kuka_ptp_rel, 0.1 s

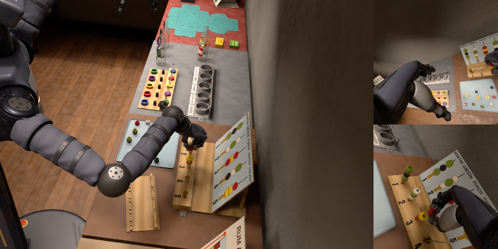R joints 66 43 -67 92 52 -65 35, 638 -202 1010, 0 0 -100, 98 21 0, 11, tips 15 33 124, 24 60 125, 6 58 125, -10 43 56, -22 42 51. L joints 139 21 -88 80 100 -98 60, 490 54 1453, 0 0 -100, -100 0 0, 96, tips 15 12 123, 21 -106 124, 4 -106 125, -13 -107 122, -28 -104 102. Torso joints 773. Base. Camera 195 -1145 1977, 31 71 -64, 94 -33 9

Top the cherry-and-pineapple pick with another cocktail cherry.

R: PTP_REL {A1 -0.92, A2 -0.16, A3 -0.18, A4 -0.44, A5 -0.72, A6 0.97, A7 0.08}
R: GRIP(0.0)
